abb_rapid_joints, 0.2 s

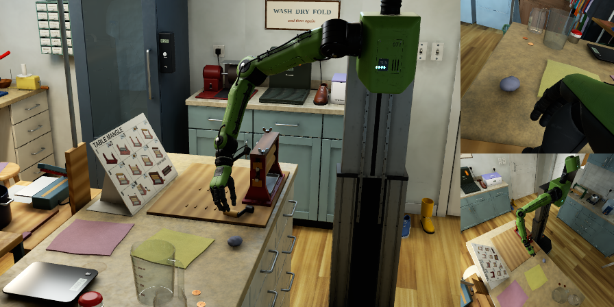R joints -50 58 78 14 85, 218 -500 70, 12 29 -95, 94 -35 1, 38, tips 15 20 124, 23 73 125, 6 73 125, -10 40 66. Torso joints 943. Base. Camera 1946 -210 889, -93 -15 -34, -16 99 -1
MoveAbsJ [-49.6,58.0,77.7,13.7,85.3], vmax, fine, tool0;
g_MoveTo 37.8;
Set_thumb [14.8,20.5,124.2];
Set_index [23.3,73.1,125.0];
Set_middle [6.2,73.4,124.8];
Set_ring [-9.9,40.3,66.4];
Set_torso [942.5];
Set_base [0.0,0.0,0.0];

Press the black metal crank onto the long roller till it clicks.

MoveAbsJ [-52.4,58.7,75.5,18.3,85.8], vmax, fine, tool0;
g_MoveTo 38.4;
Set_thumb [14.6,20.0,124.3];
Set_index [23.3,73.3,125.1];
Set_middle [6.2,73.6,124.9];
Set_ring [-9.9,39.6,66.0];
